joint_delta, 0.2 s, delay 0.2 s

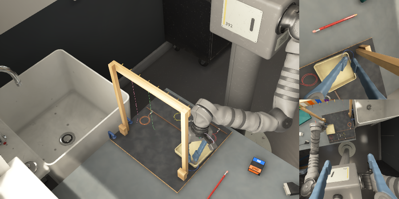R joints 151 31 -95 94 -92 144 -166, 316 -125 1396, 0 0 -100, 0 -100 0, 124. L joints 36 16 -35 99 74 -134 148, 578 138 834, 28 1 -96, 84 -49 24, 13. Camera 1148 590 2097, -41 -49 -77, -69 72 -8

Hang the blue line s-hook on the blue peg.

L521518466492514525293500
